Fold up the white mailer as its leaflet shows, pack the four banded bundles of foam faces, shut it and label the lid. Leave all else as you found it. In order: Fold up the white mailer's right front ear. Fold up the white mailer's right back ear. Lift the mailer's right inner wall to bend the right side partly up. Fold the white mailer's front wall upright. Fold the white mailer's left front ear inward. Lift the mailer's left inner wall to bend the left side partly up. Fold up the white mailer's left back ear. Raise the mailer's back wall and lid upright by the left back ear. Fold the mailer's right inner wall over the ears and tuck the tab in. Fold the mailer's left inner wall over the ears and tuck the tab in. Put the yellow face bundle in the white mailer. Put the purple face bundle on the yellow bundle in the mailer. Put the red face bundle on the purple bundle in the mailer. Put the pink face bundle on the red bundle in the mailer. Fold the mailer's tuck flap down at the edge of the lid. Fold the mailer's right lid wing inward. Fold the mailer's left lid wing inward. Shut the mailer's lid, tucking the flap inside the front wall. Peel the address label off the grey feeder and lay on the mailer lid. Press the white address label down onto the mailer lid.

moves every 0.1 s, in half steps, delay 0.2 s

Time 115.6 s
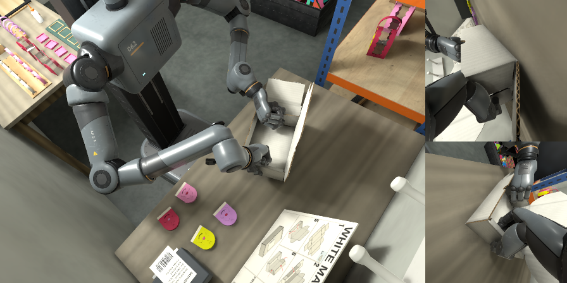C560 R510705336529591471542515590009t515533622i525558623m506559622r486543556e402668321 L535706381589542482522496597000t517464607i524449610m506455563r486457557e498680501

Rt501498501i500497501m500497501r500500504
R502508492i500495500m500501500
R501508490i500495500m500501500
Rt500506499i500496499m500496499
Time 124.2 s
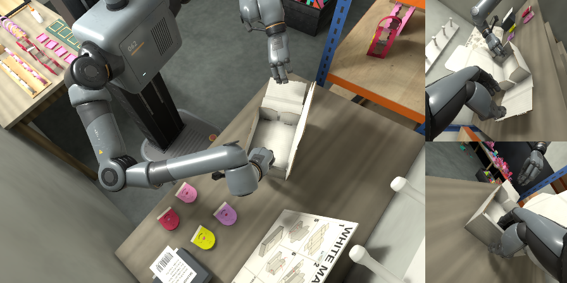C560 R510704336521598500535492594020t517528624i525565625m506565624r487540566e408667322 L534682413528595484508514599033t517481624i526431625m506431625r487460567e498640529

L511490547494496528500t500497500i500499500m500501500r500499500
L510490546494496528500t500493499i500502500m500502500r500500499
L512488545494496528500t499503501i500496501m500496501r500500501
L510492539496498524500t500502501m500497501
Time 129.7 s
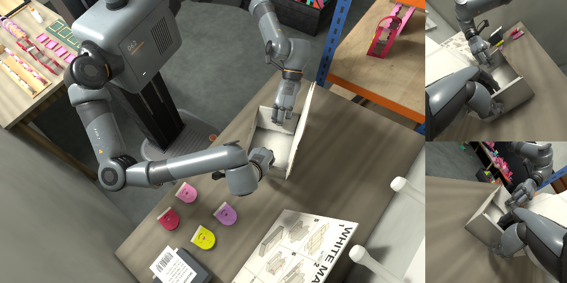C560 R510704336521598500535492594020t517528624i525565625m506565624r487539566e409667322 L530703384496599486531514594027t516475623i525432625m506431625r487460566e512663495

Rr500500505 L500512500506496487500t502480494i499510497m500511496r500500498
L498514501508496476500t504469489i499516496m500516494r500500497
L497514499511496472500t504468487i499516495m500515494
Rr500501505 L495514496510496470500r500500497
R496526493 L495518496511496469500t505471488r500500497
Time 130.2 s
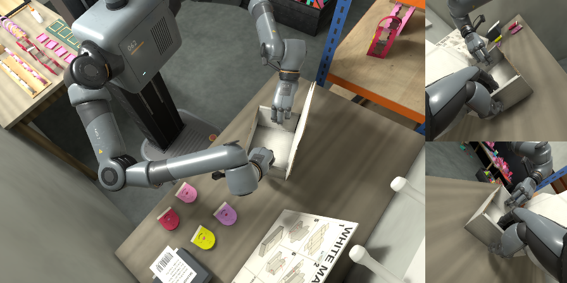C560 R510704336521598500535493594020t517528624i525565625m506565624r487539566e409667322 L530704384506599490530508595015t516469622i525438623m506438623r487460565e512662496

L496522498511494469500t505470488
L497526499511494469500r500500497
L498528501512496471500t506469487i499510497m500510496
L500526504t505469487i499511497m500511495r500499497
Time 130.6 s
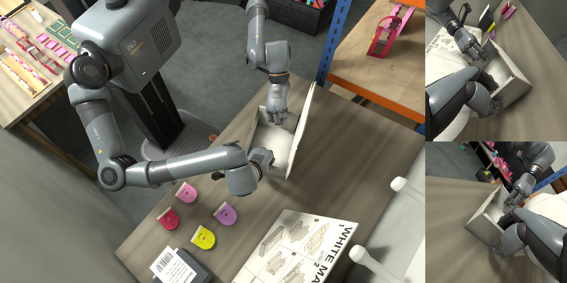C560 R510704336521598500535492594020t517528624i525565625m506565624r487540566e409667322 L530704384525597497528496596014t516470622i525439623m506438623r487460562e513662495

L504526507507498496500
Rr500500504
R498526497 L507526507r500499499
hold
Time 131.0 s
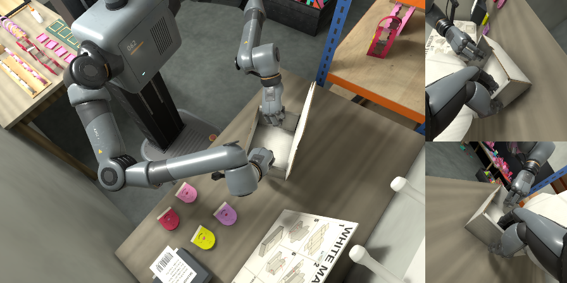C560 R510704336521598500535492594020t517528624i525565625m506565624r487540567e409667322 L529704384541591501525488596016t515471623i525439623m506439623r487459558e513663494

hold
Rr500500503 L508526509
L507526512
hold
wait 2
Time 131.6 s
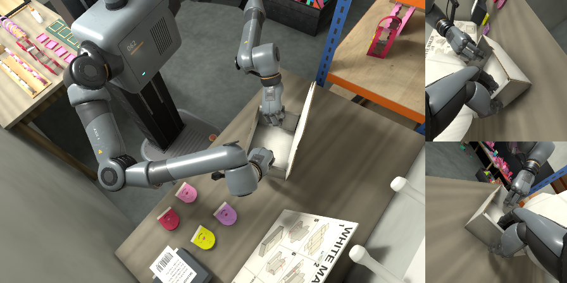C560 R510704336521598500535492594020t517528624i525565625m506565624r487540566e409667322 L529704384541591501525488596016t515471623i525439623m506438623r487458557e512663494

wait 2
L507524512493504504500e494496528
Rr500499503 L507522515480510510500
L508520516474512514500
Rr500499504 L506518513472514513500t506471488i499514495m500512494r500499499
L505518511472514513500
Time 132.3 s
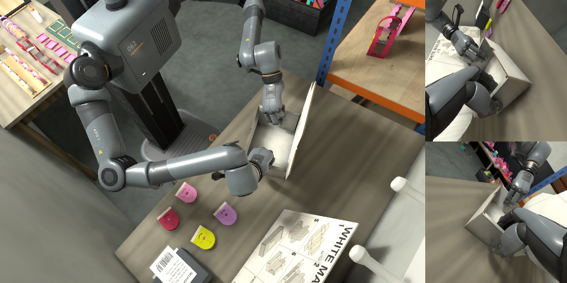C560 R510704336521598500534492594020t517528624i525565625m506565624r487540566e409667322 L529704385538592491529497596014t514469622i525438623m506438623r487458557e511662499

L504516510471514514500t506474490i499516494m500513494
R497526495 L503514508469514515500
L503514508469516515500t505477491i499518493m500515493
Rr500500505 L501512506469516515500
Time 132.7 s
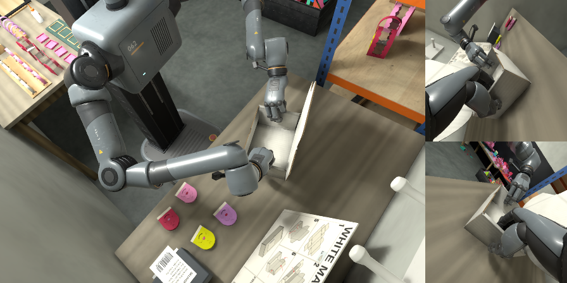C560 R510704336521598500534492594020t517528624i525565625m506565624r487539566e409667322 L530704386528590467538521590012t515465621i525436624m506437624r486457556e508659509

L500510504471514514500
L498506501480508510500t505481493m500515492
Rr500501505 L499506498493502504500
L497508495512496497500
